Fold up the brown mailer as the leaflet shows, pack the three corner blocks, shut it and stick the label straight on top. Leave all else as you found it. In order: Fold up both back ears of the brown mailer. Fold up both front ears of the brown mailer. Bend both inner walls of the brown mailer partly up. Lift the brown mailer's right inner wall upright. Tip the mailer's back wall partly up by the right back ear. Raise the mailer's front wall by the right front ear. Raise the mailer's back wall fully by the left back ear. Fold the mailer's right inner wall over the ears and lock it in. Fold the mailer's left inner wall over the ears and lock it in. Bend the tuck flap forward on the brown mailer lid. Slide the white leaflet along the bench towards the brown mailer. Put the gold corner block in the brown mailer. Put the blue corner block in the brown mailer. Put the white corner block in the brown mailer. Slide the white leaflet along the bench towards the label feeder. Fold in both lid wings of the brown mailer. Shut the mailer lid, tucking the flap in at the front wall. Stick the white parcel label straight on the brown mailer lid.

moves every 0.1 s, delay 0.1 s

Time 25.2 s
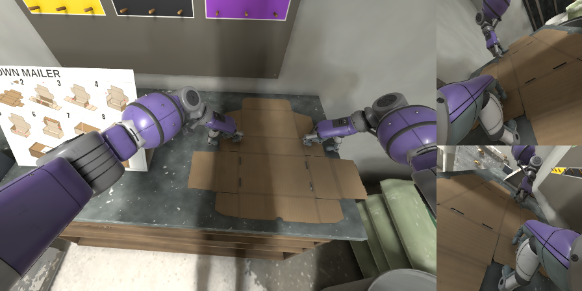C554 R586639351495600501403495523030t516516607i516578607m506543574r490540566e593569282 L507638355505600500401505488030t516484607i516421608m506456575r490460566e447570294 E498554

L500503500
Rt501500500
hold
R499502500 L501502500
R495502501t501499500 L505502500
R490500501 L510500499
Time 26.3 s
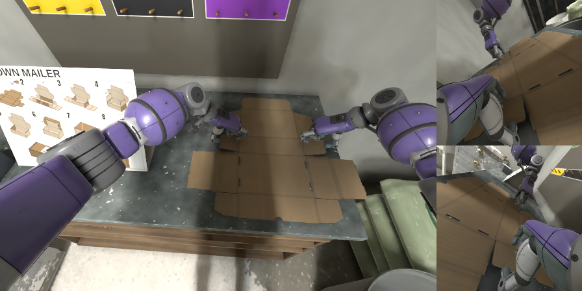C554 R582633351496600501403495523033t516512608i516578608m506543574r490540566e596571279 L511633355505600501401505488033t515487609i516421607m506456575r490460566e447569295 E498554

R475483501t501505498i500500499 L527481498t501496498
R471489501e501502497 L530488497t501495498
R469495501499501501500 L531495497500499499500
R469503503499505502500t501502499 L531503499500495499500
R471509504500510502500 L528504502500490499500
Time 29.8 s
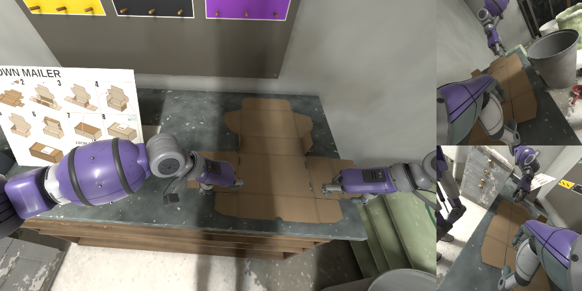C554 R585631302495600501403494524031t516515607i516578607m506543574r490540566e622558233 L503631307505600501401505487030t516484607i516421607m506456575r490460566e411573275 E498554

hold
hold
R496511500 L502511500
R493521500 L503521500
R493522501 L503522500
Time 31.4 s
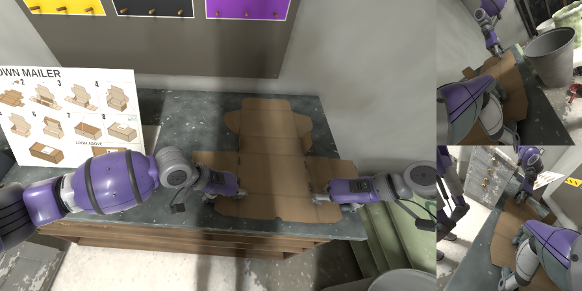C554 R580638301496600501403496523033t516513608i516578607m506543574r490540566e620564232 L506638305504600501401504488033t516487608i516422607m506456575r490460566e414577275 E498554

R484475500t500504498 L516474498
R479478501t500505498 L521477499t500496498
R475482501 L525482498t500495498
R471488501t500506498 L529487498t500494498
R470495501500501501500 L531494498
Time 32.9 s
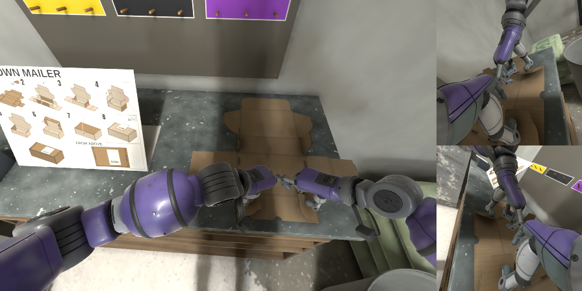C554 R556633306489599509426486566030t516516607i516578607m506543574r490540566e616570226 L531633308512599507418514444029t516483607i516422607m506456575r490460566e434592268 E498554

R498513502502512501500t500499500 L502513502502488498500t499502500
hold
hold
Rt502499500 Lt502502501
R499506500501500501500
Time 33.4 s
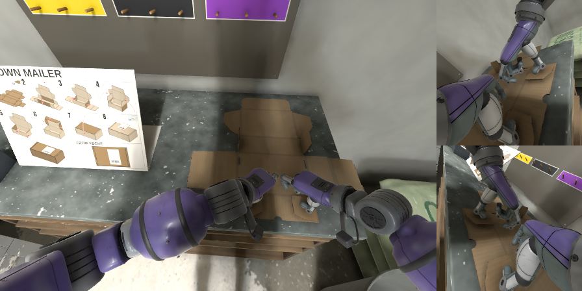C554 R555637308490599513438484577030t515516607i516578607m506543574r490540566e609577220 L532637309513599512430517431030t514484607i516421607m506456575r490460566e438597261 E498554

R501503500500499501500 L498503500500501500500
R510487499499492499500e519479509 L489487500499507502500t503502500
R521468498497486497500t503498500e536454520 L479469501498514504500e471477529
R526456503496482496500t501499500e539441529 L474456506497518504500
R527459508495481496500e529447531 L473459511496519505500t499499500
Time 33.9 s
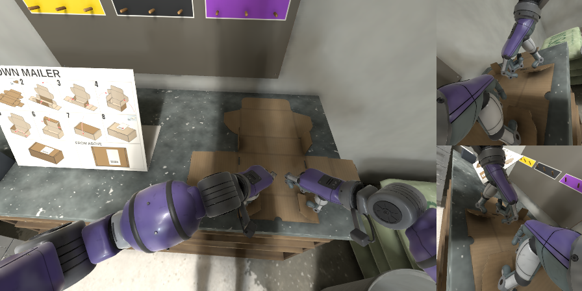C554 R560630307491599510431486571031t517515607i516578607m506543574r490540566e616568223 L528630309511599509424514437031t517486607i516421607m506456575r490460566e433593266 E498554

R530473516497481496500t499500500 L472472519497519505500
R532486521498481497500 L471485524498520504500
R534495522499481499500t499501500 L468494527498520502500
R534499520499481500500 L467499526499520501500
R536502519500480499500 L465502525499519500500
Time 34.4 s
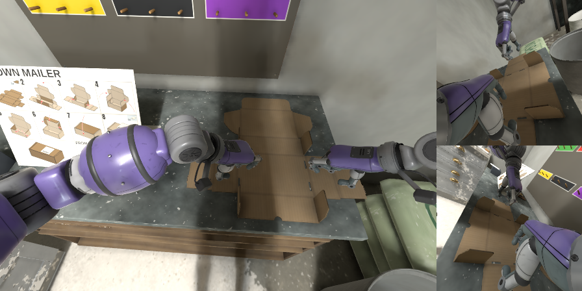C554 R576618314495600503411494545031t516515607i516578607m506543574r490540566e623556237 L513618318505600502406506466031t516485607i516421607m506456575r490460566e419575280 E498554

R538504519500481499500 L464504523500518500500
R541512515500484499500 L460511520500516500500
R545521510499488499500 L457520516500513500500
R544529503499494499500 L458528510
R541532500500498499500 L460532505
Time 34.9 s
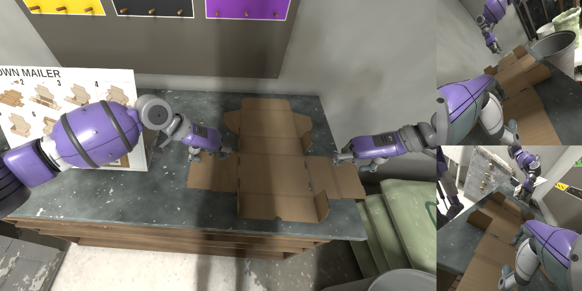C554 R596623323494600501402494517030t516516607i516578607m506543574r490540566e617564251 L493623329506600500400506495030t516485607i516421607m506456575r490460566e412568281 E498554

R526523498 L475522501500501501500
L491508500
hold
hold
hold
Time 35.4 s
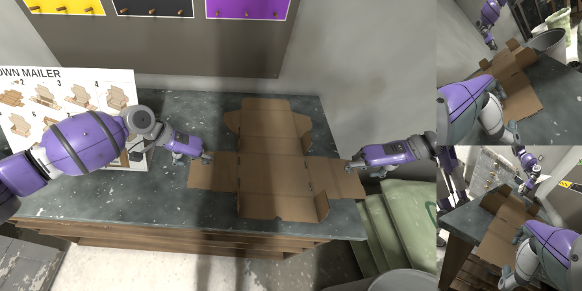C554 R607631323494600501401494515030t516516607i516578607m506543574r490540566e614567256 L482632330505600500400505497030t516485607i516421607m506456575r490460566e410570277 E498554

hold
R497512500 L501511499
R495522500 L502522499
R495522500 L502523499
R497514501 L502514500
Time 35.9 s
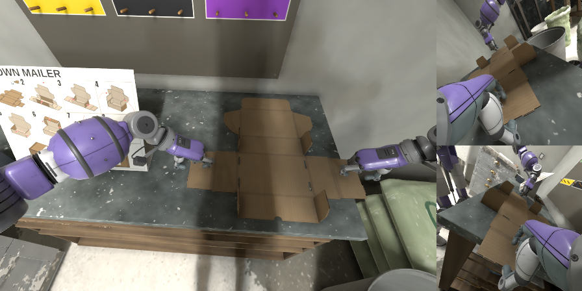C554 R605637323495600501401494515030t516516607i516578607m506543574r490540566e612569256 L483637330505600500400505497030t516485607i516421607m506456575r490460566e411572277 E498554

R493507501 L507507500
R489502501 L511501499
R492495500 L508496499
R496489500i500501501 L504490499
R496482501 L504482499t500498499
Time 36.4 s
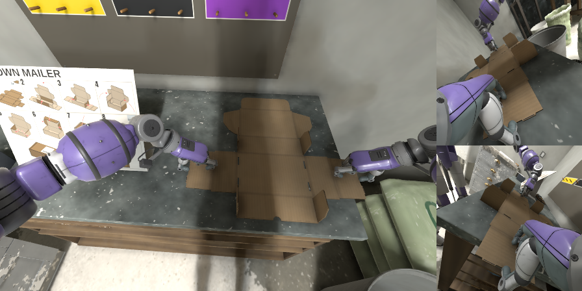C554 R603638323495600501401495515032t516514608i516578607m506543574r490540566e611570256 L485638330505600500400505497032t516486608i516421607m506456575r490460566e414573278 E498554

R494477500 L506476500
R490477500t500503498 L511476499t499497498
R486478501 L515477499t499496498e501491508
R482481501 L519480498e504492509
R478483501t499503498 L523482499
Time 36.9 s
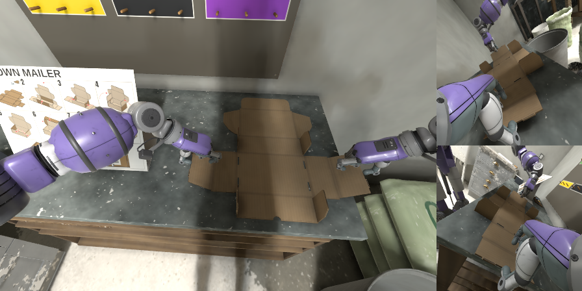C554 R599627323495600501401495515032t516514608i516579608m506543574r490540566e615567253 L489627330505600500400505497032t516486608i516421607m506456575r490460566e412570280 E498554

R476488502e503496498 L526487498t499496498
R474493502 L527492498
R473499502t499502499 L527499498
R472504502t499501499 L528504498
R473513502 L527513499t499501500
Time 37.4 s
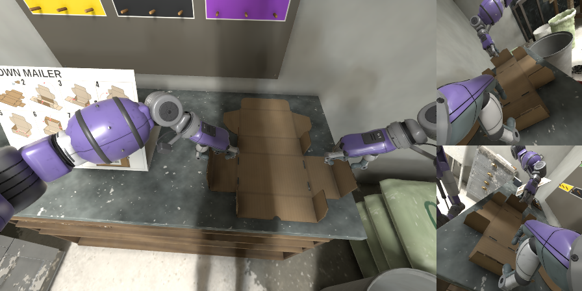C554 R587622324496600501401496515028t516518606i516579608m506543574r490540566e616565252 L502622329505600501400505497027t516481606i516421607m506456575r490460566e418569285 E498554

R479520502t499498500 L520519499t500503500
R502519500t499496501 L496518501t500505501
R526512499t500494501i500499500 L471512503t500507501
R536505498501500502500 L460502503t500504501
R533507497501500503500t501499500i500497500 L462499501500499499500t499505503i499498503
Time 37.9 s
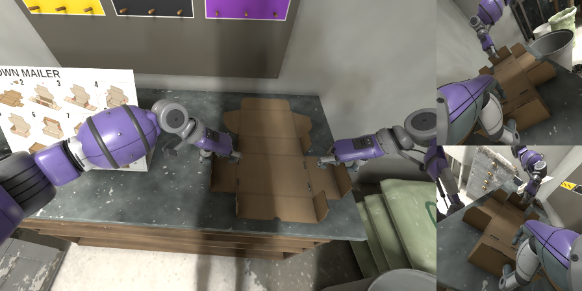C554 R588627324495600501401495515030t515516607i516578608m506543574r490540566e614568252 L500627329505600500400505497030t516484607i516421607m506456575r490460566e420571284 E498554

R523507498503500505500t501502500i500498500 L480488502500497501500e483490497
R513504499505500508500t501508499i501494498m500500497r500500498 L501477501499496502500t500502503i500498504e494487506
R507503499506501509500t500502500i500498500m500501500r501500500 L519476500499494503500t500502505i500497506
R506501499506501509500t501504500i501495500m500500501r500500501 L528483500500493503500t500501504i500498504
R505502498506501510500i500496501r500500501 L533490499500494502500t500504507i500495507
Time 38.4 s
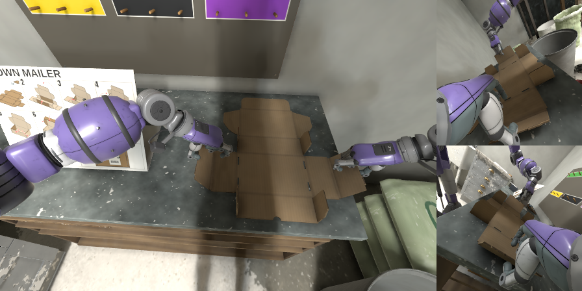C554 R596630324482598509403481515023t516520606i516574607m506544573r490540565e614569251 L498619329502600500401502490037t515489612i515417614m506456575r490460566e414567283 E498554

R504502499506501510500i501495500 L533495500500494501500t500502503i500498502
R504502500506501510500t500502500i500495500 L534502500500495501500t500505507i500495508
R505502499505501509500t500503500 L535507500500495501500t501502505i500499503
R503502499503501506500t500504500i500498500 L535511500500495500500t500505506i500497506
L535513500500496500500t500502503i500499502
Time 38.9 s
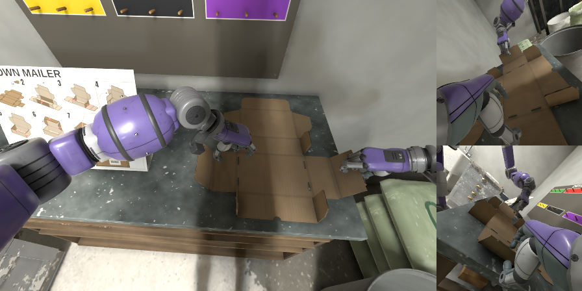C554 R598630323466592519408463514016t517524607i517567608m506543575r490540566e611573251 L515619330500600500402500480045t515494621i515412622m506456575r490460566e426569289 E498554

Rt500502499i501496499m500500498r500500499 L534514500500496500500t500505503i500493503
Rt500505497i501492497m500500497r500500497 L535513500500496500500t500501501i500499501
R500500500t500499500i500499500m500501500r500500501 L535513500501495500500t502506501i500494501
Rt500500501i499503501m500500501r500500501 L533513501501496500500t500506500i500495500e530504502
L521508500
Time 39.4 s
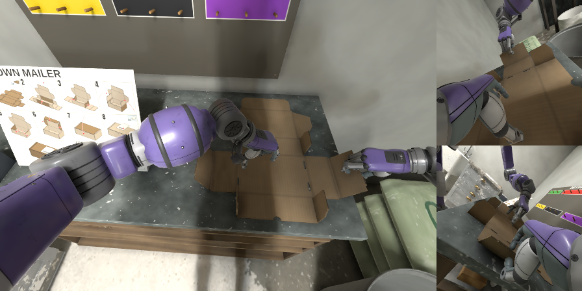C554 R598631323465592519408462514010t517528605i518563607m506544573r490540565e611573252 L533626330500600500404499472054t516500625i515405626m506456575r490460566e443573291 E498554

Lt499503500
L500500500
L499501500500499499500
hold
L500500500500500500500
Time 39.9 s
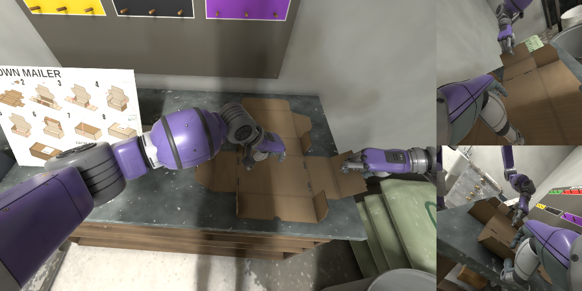C554 R598631323465592519408463514012t517528607i517566608m506543574r490540566e611573252 L537628330500600500404500471060t515505625i515402625m506456575r490460566e448574292 E498554

hold
Lt500501500i501499500m500500504
Lt500503500i503496500m499499520r500501513
Lt500505499i505494499m498478541r499493537
Lt500506499i505494499m498445545r497456554
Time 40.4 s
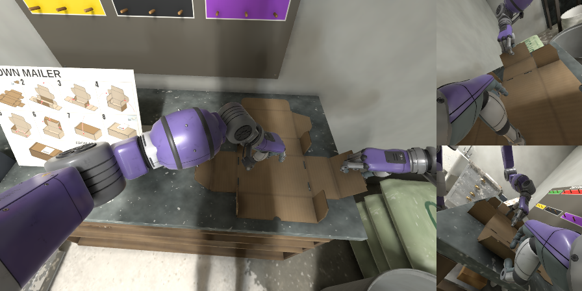C554 R598631323465592519408462514012t517528607i517566608m506543574r490540566e611573252 L537628330500600500404500471064t515507624i517399625m506457587r490461574e447574292 E498554

Lm499446529r498439542
Lm500462509r499447518
Lm500481500r500475501
Lr500486498
Lm500495500
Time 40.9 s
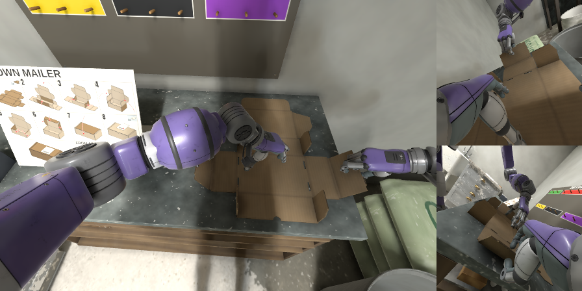C554 R598631323465592519408462514012t517528607i517566608m506543574r490540566e611573252 L537628330500600500404500471096t515512623i521394624m504396625r488401623e447574292 E498554

Rt500502500i500498500 Lt500498501i500502501m500501500r500497499
R501500500501500501500t500502499i500498499 L499503500
R501501500501500503500t500501500i500499500 L499507500t500496501m500501500r500501500
R501502499500500504500t500501499i500499499 L499509500t500498501i500502501r500503500
Rt501505498i501494498m500500498r500500498 L500509500t500491502i500507502m500503500r500505500
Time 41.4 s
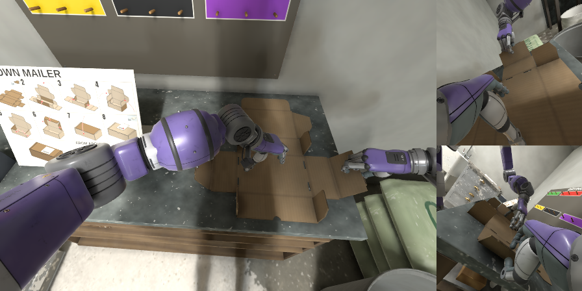C554 R598631323463591520409460513010t517529606i517565607m506543574r490540566e611573252 L537630330500600500404500471096t515509624i521396625m504395625r488395622e448574291 E498554

R501500500500500501500t500502500i500497500m500500501r500500501 L500509500t500496501i500505501m500504500r500503500
R501500500501500501500t500502500i500498500m500501500r500501500 L499511500t500498500i500502500m500505500r500503500
Rt501508497i501493497m500500499r500500498 L499513500m500504500
Rt502516492i503486492m500500497 L500515500
Rt503520489i504482489m500500497r500500497 L500511499
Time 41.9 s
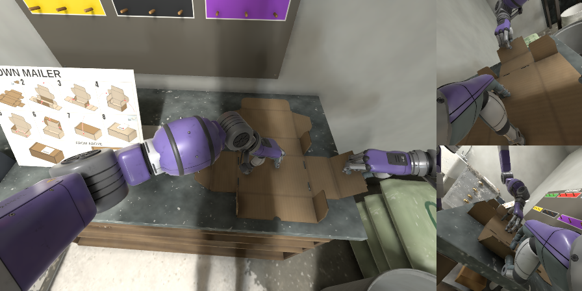C554 R598631323461590520410458513001t518536604i519559605m506544573r490541564e610574253 L537635330501600500404501471086t515505625i520405627m504401625r488401622e448576290 E498554

Rt502513494i502491496m500500497r500500497 L499510499
Rt502515493i501491497m500500497r500500497 Lt500496501i500492498m500501501
Rt502516491i501489496r500500497 Lt501489502i500496499m500502501
Rt502518489i500487493m500500497r500501497 Lt501483502i500499500m500503501
R498498501499500497500t503520487i501486492
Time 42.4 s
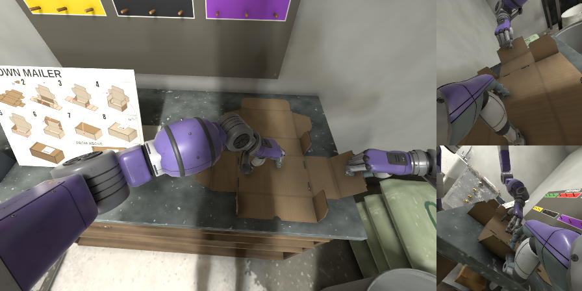C554 R598631323461590520410458513000t518538605i521553604m506545571r490540560e610574254 L537635331501600501404502471088t515506624i520403627m504403625r488401622e449577290 E498554

R494490502498500490500i502485491m500500497r500501497 Lt501484502
R490482502497500483500 Lt501486502i500501500
R486477503497501481500e521476479 Lt500488501
R483476503498501483500m500500497r500501499e519474487 Lt500489501i501500500
R481476503498500485500
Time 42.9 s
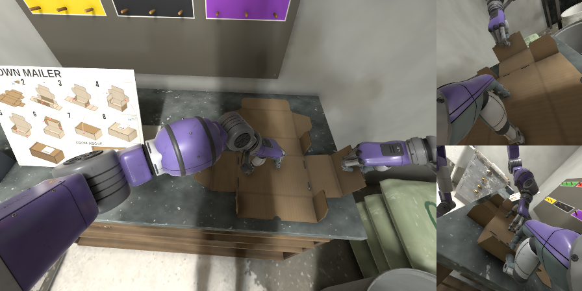C554 R595624323483597516403481514000t517538606i520552605m506547569r490542556e616568247 L537635331501600500404501471082t515502625i520405627m504403625r488401622e449576290 E498554

R479477503498500485500 Lt500491501i500498500m500502501
R476480503498500485500 Lt500492501
R473482503497500485500 Lt500493501i500498500
R472487503497501486500 Lt500494501m500501501
R471490503497501486500t504522484i503487488m500499499 Lt500496501i500498500
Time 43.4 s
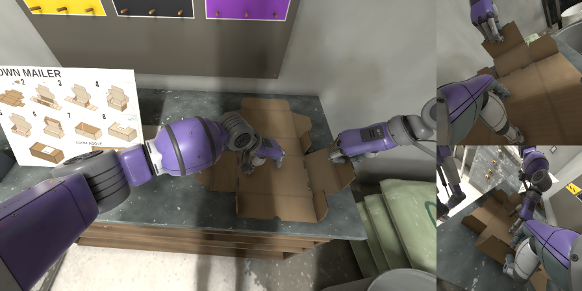C554 R584613324512599512401510514000t517537606i520551606m506549567r490543556e621558247 L537635331500600500404501471083t515501625i520403627m504403625r488401622e449576290 E498554

R470493503497500486500 Lt500495501
R469496503497500485500 Lt500494501i500499500
R468500503497500484500 L497510499
R473501503498500487500t503514491i502491493 Li500499500
Rt500502499i500498499m500500501 Lt500493501i501500500
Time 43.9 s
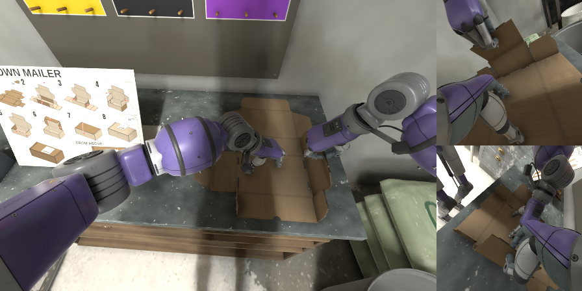C554 R570610325539592509408537513000t517538606i519552606m506549565r490543556e615563259 L537635331501600500404501471083t515501625i520403627m504403625r488401622e449576290 E498554

R499500501t500499500i500501500m500501501 Lt500491500i500501500m500502500
R505500501500500502500t500498500 Lt500490501i500502501
R505500501t500499500 Lt500491501
R505500501500500502500 Lt500494501i501500500m500502501
R504497501500500503500t500496500i499505500m500499501r500500501 Li500499500m500501501
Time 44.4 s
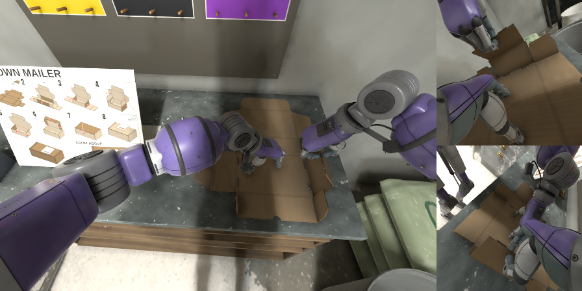C554 R569610325540591509409539513001t517535607i519553607m506550566r490543556e613564261 L537635331500600500404500471082t515501625i521404627m504403624r488401622e449576290 E498554

R504489500500500506500t500490499i498511500m500496504r500498505
R504482500501500509500t501495500i499506501 Lm500501501
R504480501502500511500t501494499i499508501m500496505r500499505
R505482505501501511500t500497500i499506501r500499505
R507487515500501510500i499507501m500498503
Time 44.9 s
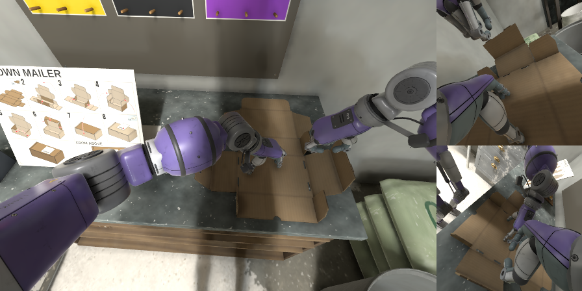C554 R570604325529595510405527514010t517528607i518561607m506546570r490541561e617560258 L537635331500600500404500471083t515501625i521402627m504403625r488401622e449576290 E498554

R508495527499501508500t500500501i500503500r500500503
R509504538498501506500t500501500i500501500r500500502
R509515543497501504500i500499500m500500501
R507525541497499502500t500503499i500496499m500499500r500500499
R503534532497497501500t500501500i500499500m500500501r500500501
